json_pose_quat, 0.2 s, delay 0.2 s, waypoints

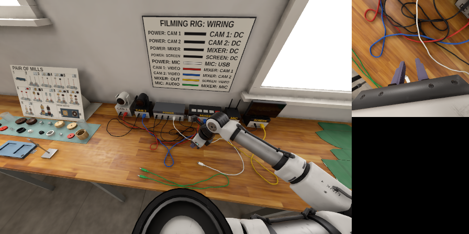R 604 -46 940, 18 28 -94, 85 -53 0, 27. Base. Camera 251 10 1470, 71 8 -70, 12 -99 0
{"arm": {"position": [0.604, -0.046, 0.940], "rotation": [0.080, -0.862, -0.479, -0.147], "gripper": 0.027}, "base": [0.000, 0.000, 0.000]}

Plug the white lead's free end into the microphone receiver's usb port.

{"arm": {"position": [0.541, -0.089, 0.933], "rotation": [0.106, -0.778, -0.607, -0.126]}}
